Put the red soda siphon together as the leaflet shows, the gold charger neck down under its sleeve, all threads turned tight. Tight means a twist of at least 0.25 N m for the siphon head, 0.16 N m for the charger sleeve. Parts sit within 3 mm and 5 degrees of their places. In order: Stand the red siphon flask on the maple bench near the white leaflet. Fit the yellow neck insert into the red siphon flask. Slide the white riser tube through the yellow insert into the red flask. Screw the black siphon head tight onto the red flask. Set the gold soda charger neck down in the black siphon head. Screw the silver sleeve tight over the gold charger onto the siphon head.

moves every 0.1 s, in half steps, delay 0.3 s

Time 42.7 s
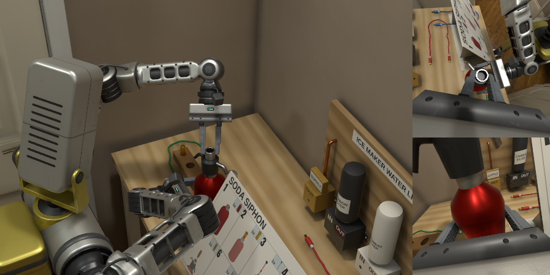C540 R502835587589524539540500408092e492786516 L499799585498581441400500504026e430768622

hold
L500498500502500499500
L500500500509500500500
L500500500515500498500
L500500500524500498500
L500500500531500499500
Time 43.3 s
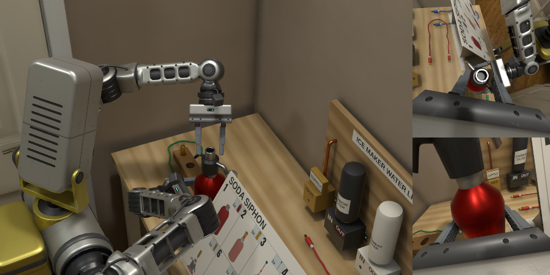C540 R503835587589524539540500408092e492786516 L499800585498581441400500504048e430768622

L501500497533500498500
L500500500533500498500
L500498500535500497500
L500498500536500499500
L500498500534500499500
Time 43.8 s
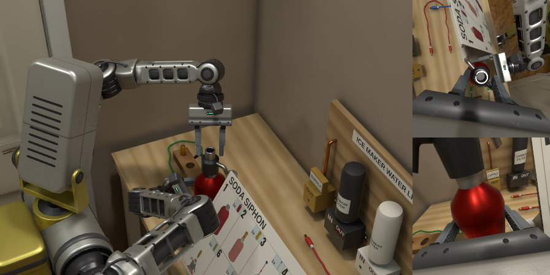C540 R503835587589524539540500408092e492786516 L499800585499592462400500504048e431763620

L500498500530500500500e508470482
L500498500522500499500
L500498500515500498500
hold
hold
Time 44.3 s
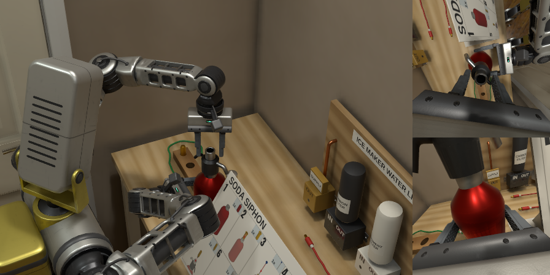C540 R503835587589524539540500408092e492786516 L499800585500600493400500504048e433755615

L500500500500500500500
L500500500500500500460
L500500500500500500460
L500500500500500500467
hold
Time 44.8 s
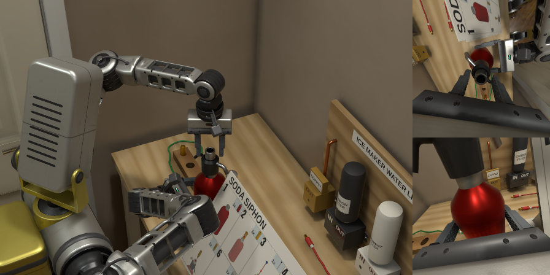C540 R503835587589524539540500408092e492786516 L499799585500600500400500504048e434753614

hold
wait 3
L500502500500524500504
L500502500500554500500
L500504500500582500500
L500504500500604500500e501508502
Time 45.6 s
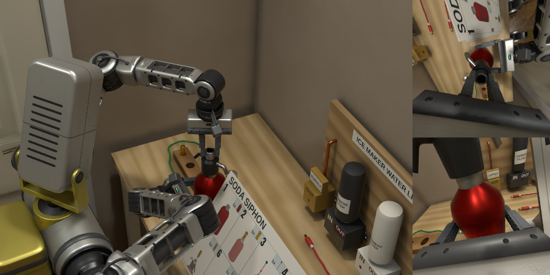C540 R503835587589524539540500408092e492786516 L500799585500600500400500504026e434753614

L500504500500614500500
L500504500500618500500
L500504500500618500500
L500502500499616498500e502512504
L500502500499616498500
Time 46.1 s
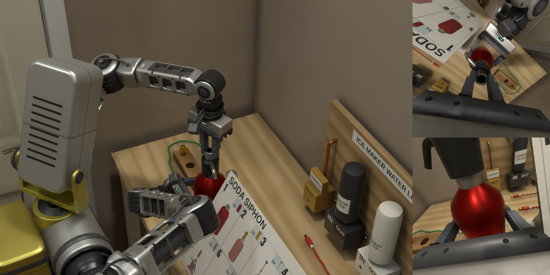C540 R503835587589524539540500408092e492786516 L499799585500600500433500574026e435756615

L500502500500618500500
L500502500500618500500e504512503
L499502498500616500500
L499502498500616500500
L501502497500618500500e503510501
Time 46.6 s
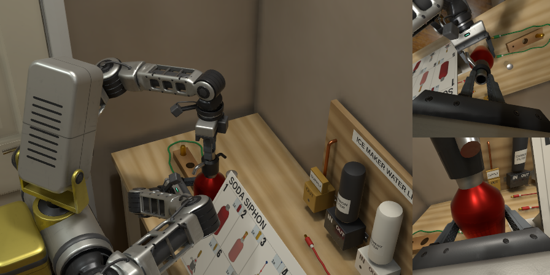C540 R503835587589524539540500408092e492786516 L499800585500600500536500593026e436760616

L502502499500618500500
L499502498500616500500
L499502498497616499500e501508502
L499502498498618501500
L499502498500618500500e500498500
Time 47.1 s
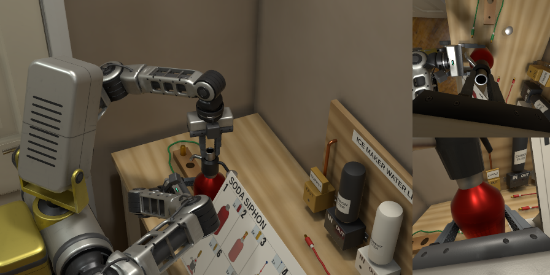C540 R502835586589524539540500408092e492786516 L499800585500600500600500509026e437763616

R500500500 L499502498500616500500e496490500
L500502500500616500500
L500502500498612501500e500502500
L500502500498592501500
L499502498499568498510
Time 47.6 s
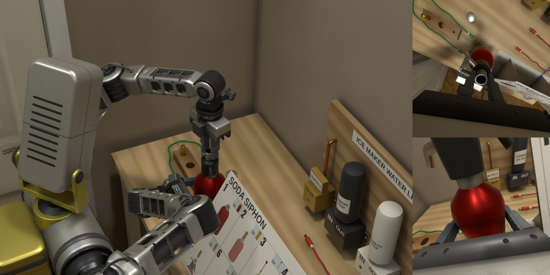C540 R502835586589524539540500408092e492786516 L499800585500600500553500415026e437763616

L499502498499536498500
L500502500498512501500
hold
hold
hold
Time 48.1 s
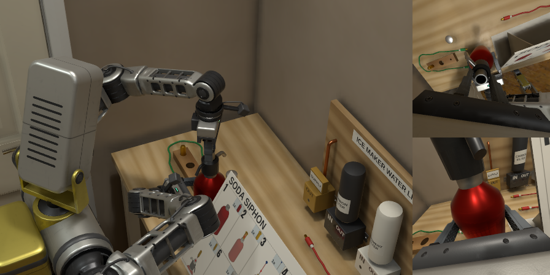C540 R503835587589524539540500408092e492786516 L499800585500600500482500402036e437764616

L500500500500458500500
L500500500500418500500
L500500500500396500500e496488500
L500500500500386500500
L498500501500382500500
